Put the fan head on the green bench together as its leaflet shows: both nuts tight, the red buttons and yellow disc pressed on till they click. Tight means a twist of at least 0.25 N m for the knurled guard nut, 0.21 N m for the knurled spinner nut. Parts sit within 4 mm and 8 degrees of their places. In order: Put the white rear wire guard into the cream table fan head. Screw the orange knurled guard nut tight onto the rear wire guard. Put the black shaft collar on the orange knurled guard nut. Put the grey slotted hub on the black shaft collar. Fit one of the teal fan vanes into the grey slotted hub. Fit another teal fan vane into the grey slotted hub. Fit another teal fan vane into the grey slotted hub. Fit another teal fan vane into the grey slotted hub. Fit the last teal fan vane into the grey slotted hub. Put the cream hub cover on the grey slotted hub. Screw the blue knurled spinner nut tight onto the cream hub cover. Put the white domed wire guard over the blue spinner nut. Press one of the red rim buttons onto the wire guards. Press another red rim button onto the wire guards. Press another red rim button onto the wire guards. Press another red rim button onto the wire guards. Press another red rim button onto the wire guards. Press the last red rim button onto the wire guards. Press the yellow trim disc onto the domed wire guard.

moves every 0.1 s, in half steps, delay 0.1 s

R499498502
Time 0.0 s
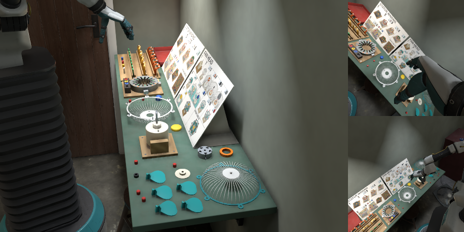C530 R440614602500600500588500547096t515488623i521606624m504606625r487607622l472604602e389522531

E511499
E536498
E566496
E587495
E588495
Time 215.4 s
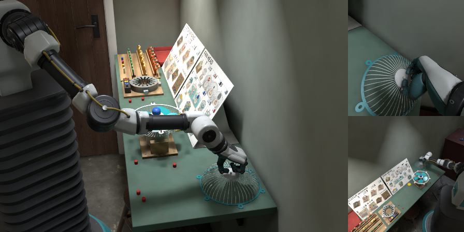C530 R547700494500600500598500520008t517531607i518563608m506543574r490540566l478539560e443635486

hold
hold
hold
Rt500505500i500495501
hold
hold
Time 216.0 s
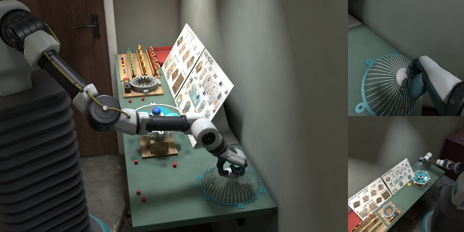C530 R547701494500600500598500520006t517532607i518562608m506543574r490540566l478539560e443635488

Ri500495500
Ri500495500
Rt500496500
Rt500498500i500499500
R492498499498500499500t501507496i501493496m500500499r500500498l501500499
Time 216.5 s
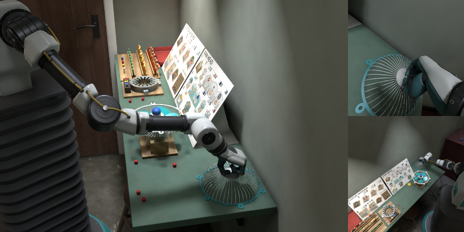C530 R547701495500600500598500520000t517535607i519555608m506543574r490540566l478539560e443635488

Rt502517491i503486491m500500497r500500497l501500497
Rt503521487i504482487
Rm500500497r500500497
Rt503521487i504481486m500500497r500500497l501500498
Rm500500497l501501498
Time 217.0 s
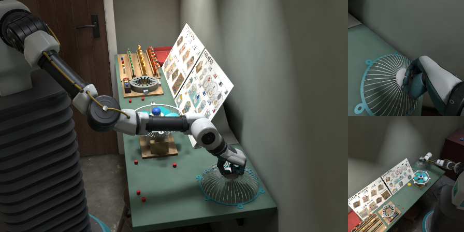C530 R547701494501600500598499520000t517536606i519554607m506543571r490540563l479539557e443636488

Rm500500497r500500497l501501498
R492496499i504480485m500500497r500500497l500500498
R492492499
R494488499m500500497r500501497l500500498
R494486499
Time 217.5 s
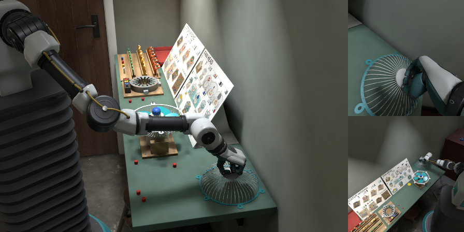C530 R547701494501600500598500520000t517537606i519554608m506543566r490540559l479540554e442636487

R494484499
R494484499m500501498r499501499l500501499
R493482501
R493478501
R494478499m500501499r500502499l500501499
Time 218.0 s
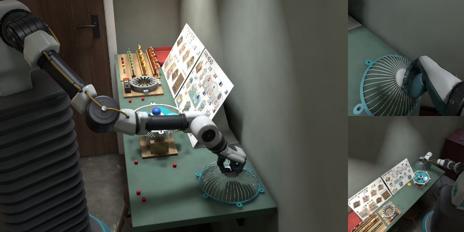C530 R547699494501600500598500520000t517537606i519554608m506544563r490541557l478541552e442635485

hold
hold
hold
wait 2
R492492499
R492490499
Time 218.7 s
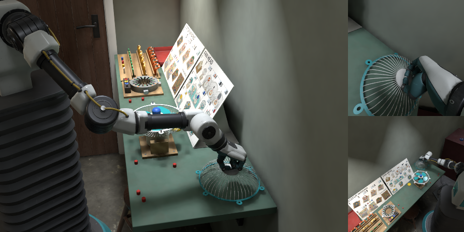C530 R547697494501600500598500520000t517537606i519554608m506545562r490543556l478542551e442634484

hold
R494494499
hold
R493490501
R485466509499500502500
R477438518498502504500
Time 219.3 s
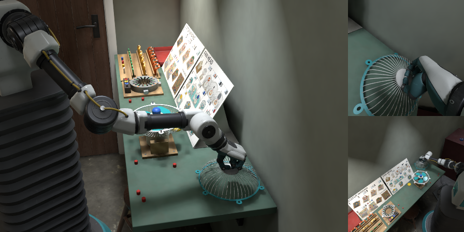C530 R546696495501600500598500520000t517537606i519554608m506545562r490543556l478542551e441634483

R467418532498506506500
R460412544499506508500
R456412551498506510500
R454414556499508508500
R451422559499508506500
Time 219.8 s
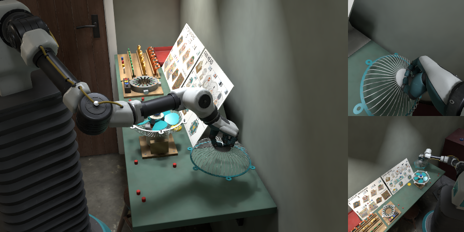C530 R538677505495600498599506516000t518537606i519554608m506545562r490543556l478542551e439626472

R447424562498508504500
R442434564498506504500
R439442567501504503500
R431450570502502501500
R426460571501502498500i505480483
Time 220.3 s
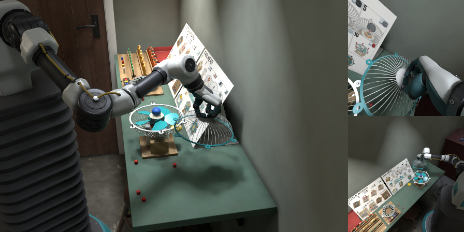C530 R525660522491600497599509510000t518537606i519554608m506545562r490543556l478542551e440623470

R418472569502500496500
R414482568504496495500
R410494562505494493500
R408506558503492493500
R407516554501490492500
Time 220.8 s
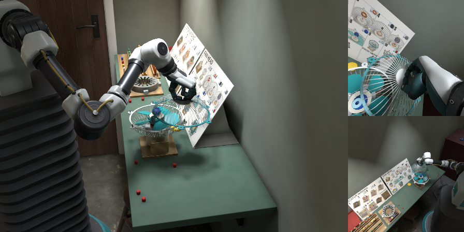C530 R504654541496600500599504512000t518537606i519554608m506545562r490543556l478542551e435638479

R409522550501488492500
R421524538502490494500
R441522525502492496500
R469514511
R488504503
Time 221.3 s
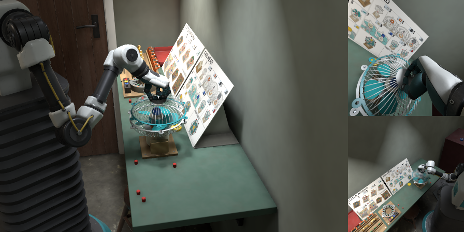C530 R483660553503600501598497520000t518537606i519554608m506545562r490543556l478542551e412661501

hold
hold
hold
hold
R499498502
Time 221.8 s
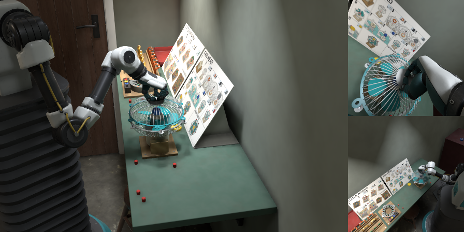C530 R482661553502600501598497521000t518537606i519554608m506545562r490543556l478542551e410662503

R499500502
Rt503519487
hold
hold
R496500500499492497500
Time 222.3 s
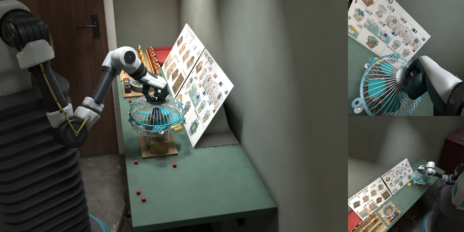C530 R482661553502600501598497521000t518537606i519554608m506545562r490543556l478542551e410662503

R496504500498480499500
R496506498498480499500
R496504498
R496504500
R495504502
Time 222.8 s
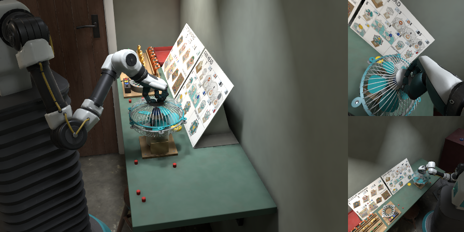C530 R482663553503600500595497532000t518537606i519554608m506545562r490543556l478542551e411660496

R495506502
R497496501
R498496499
hold
hold
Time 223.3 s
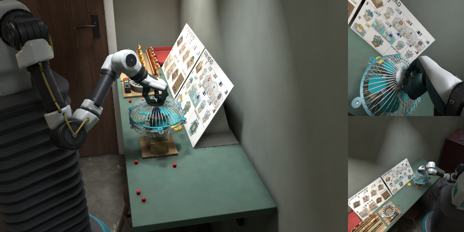C530 R482663553503600501595497532000t518537606i519554608m506545562r490543556l478542551e411660496

hold
hold
R496490500
R496484500t502519488i505480482
R497486501
hold
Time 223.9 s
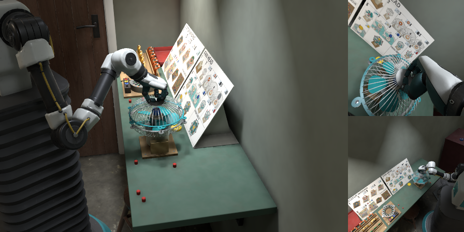C530 R482661553503600501595497532000t518537606i519554608m506545562r490543556l478542551e412660496

hold
hold
R496498498500498500500
R496500498
R496502498501498498500
R496502498
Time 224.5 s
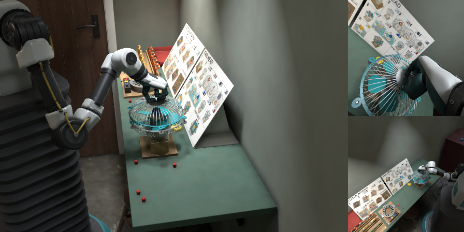C530 R482662553503600501595497532000t518537606i519554608m506545562r490543556l478542551e412659495

R496504500
R497506501
R497506501
R498506499
R496506500
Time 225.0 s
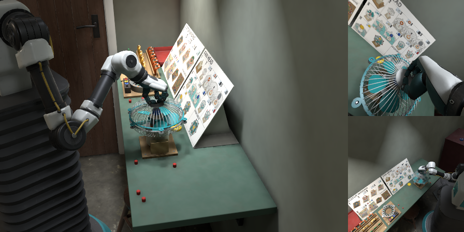C530 R482664553504600501594496533000t518537606i519554608m506545562r490543556l478542551e411659494

R496506500
hold
hold
R497498501
hold
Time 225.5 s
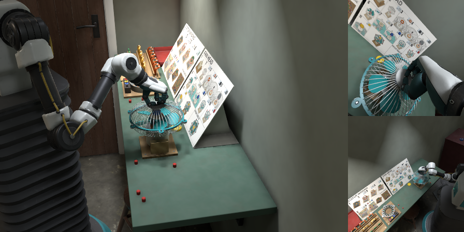C530 R482665553504600501594496533000t518537606i519554608m506545562r490543556l478542551e409660494

hold
Rt501510495i503488492
R496494498t499500500i500499500
Rt500498500i500502500
R496494500t500496500i499505500
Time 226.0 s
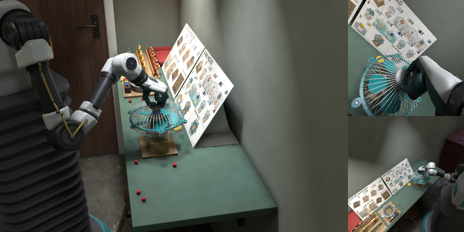C530 R482665553504600501594496533000t518536607i519554608m506545562r490543556l478542551e410660494

R496492500t501492501i499510500m500500502r500499502l500499501
R497486501t500495501m500499506r500497503l501497503
R497478501t500498500r500498506l500499504
R498474499m500500506r500499504l500499503
R496482498m500500506r500500503l500501504
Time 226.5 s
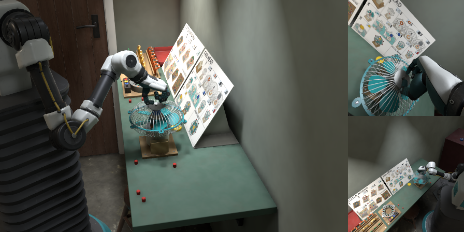C530 R482663553504600501594496533009t518530607i518563608m506544567r490540559l478540554e411659494

Rr500500502l501499504
Rm500499504r500500502l501499504
Rr500500502
Rr500500502l500500501
Rt500497504i499504505
Rt500486514i497516515
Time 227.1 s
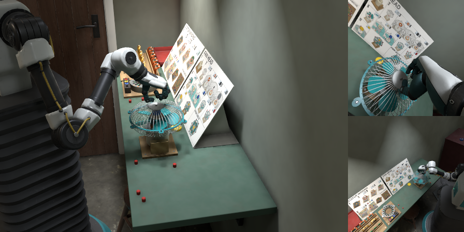C530 R482661553504600501594496533008t518531607i518564608m507543574r490540564l479539559e413658493

Rt501470517i497532516r500500501
Rt500466513i499536509r500500501
Rt498471504r500500501
Rt497484499
R497496501
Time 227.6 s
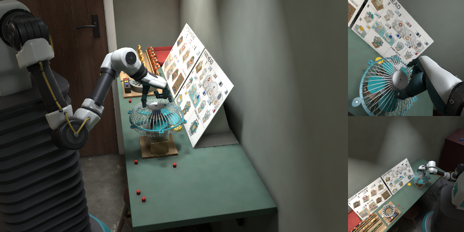C530 R482661553504600501594496533064t518495625i515604624m506543574r490540565l478539559e413658493

hold
R502496501500498500500t499505501i499495501
R525490502500490504500t500511501i500488501
R554484501499482506500t500515501i500488501
R583486494498478510500t500512500i500492499
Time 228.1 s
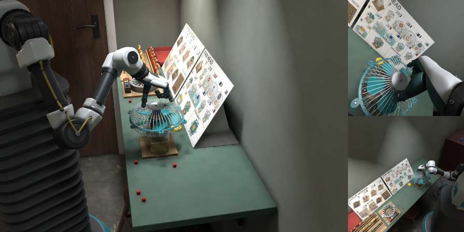C530 R484660553502600501593498536062t515493624i515598626m506543574r490540566l478539559e417656491

R597496487499474513500t500511500i500492499
R596512474500470511500t500512500i500489500
R581528463503468508500t500513500i500488500
R556546450504466506500t500511500i500488500
R532558442505464504500t500509500i500488500
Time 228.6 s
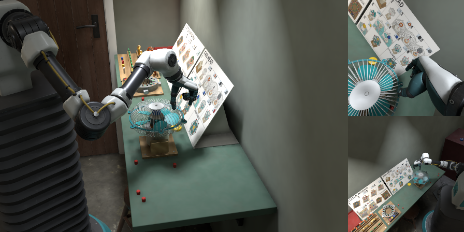C530 R508662548492600499581507558034t515513625i515581626m506543574r490540566l478539559e437636479

R508570436507464503500t500508500i500489500
R489576434508466501500t500508500i500495500
R472578434508466501500t500503500i500496500
R460580435508466501500t500504500
R454578441508468501500t500505499i501493499
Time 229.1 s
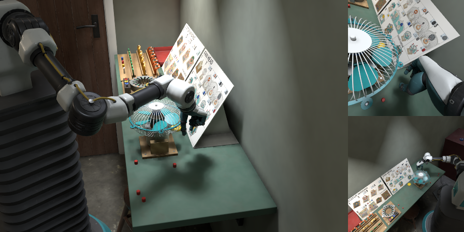C530 R510682532488599501557506582016t515525625i515568626m507543574r490540566l478539559e436622466

R450576450509470499500t500501500i500499500
R457566462508472501500t500501500
R469548476506478502500
R481524489504486502500
hold
